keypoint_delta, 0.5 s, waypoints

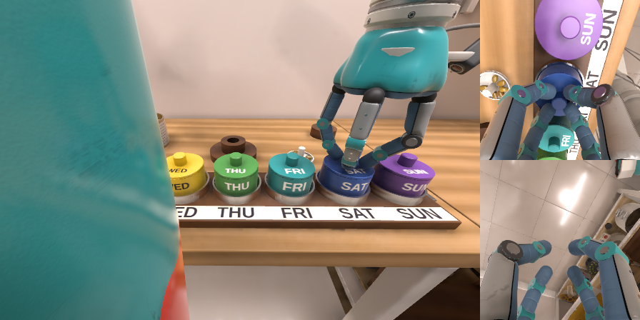R 523 42 -574, -1 100 1, 37 -1 93, 29, tips 0 -22 123, 21 0 123, 0 21 123, -21 0 123. L 141 107 187, 0 100 -1, 77 0 -63, 17, tips 0 14 122, 15 0 123, 0 -16 123, -15 0 123. Base. Head 60 31. Camera 174, 0 52 85, 100 0 0

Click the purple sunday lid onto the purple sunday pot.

R500500500498500496502500504t500500499i500500500m500500500r500500499 L500432500533500473468501526t500522500i521500500m500480500r478500500 B500500500
